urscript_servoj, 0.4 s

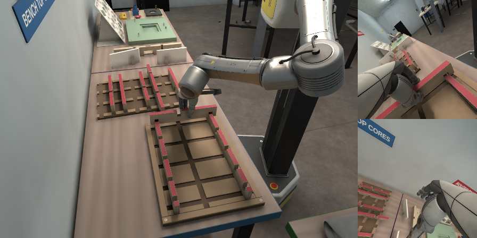R joints 91 56 -52 103 -107 96 -117, 596 -110 1356, 0 0 -100, 100 0 0, 104, tips 9 -10 133, 25 112 135, 7 113 135, -11 113 131. L joints 9 74 -36 119 93 -47 -53, 439 352 919, 3 -2 -100, -20 98 -2, 10, tips 16 -38 134, 25 -64 135, 6 -63 135, -11 -62 131. Torso joints 875. Base. Camera 428 1145 1526, 5 -78 -63, -100 -6 -1
servoj([1.5842, 0.9778, -0.9142, 1.8027, -1.8750, 1.6736, -2.0388]) # right
rq_move(0) # right
set_thumb([0.009, -0.010, 0.133]) # right
set_index([0.025, 0.112, 0.135]) # right
set_middle([0.007, 0.113, 0.135]) # right
set_ring([-0.011, 0.113, 0.131]) # right
servoj([0.1638, 1.3001, -0.6213, 2.0691, 1.6245, -0.8155, -0.9267]) # left
rq_move(231) # left
set_thumb([0.016, -0.038, 0.134]) # left
set_index([0.025, -0.064, 0.135]) # left
set_middle([0.006, -0.063, 0.135]) # left
set_ring([-0.011, -0.062, 0.131]) # left
set_torso([0.875])
set_base([0.000, 0.000, 0.0000])

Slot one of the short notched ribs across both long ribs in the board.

servoj([1.5844, 0.9793, -0.9135, 1.8037, -1.8741, 1.6738, -2.0389]) # right
servoj([0.1668, 1.2864, -0.6317, 2.0678, 1.6020, -0.8139, -0.9128]) # left
rq_move(255) # left
set_thumb([0.016, -0.057, 0.127]) # left
set_index([0.023, -0.054, 0.131]) # left
set_middle([0.006, -0.057, 0.133]) # left
set_ring([-0.012, -0.058, 0.130]) # left
set_base([0.000, 0.000, 0.0003])
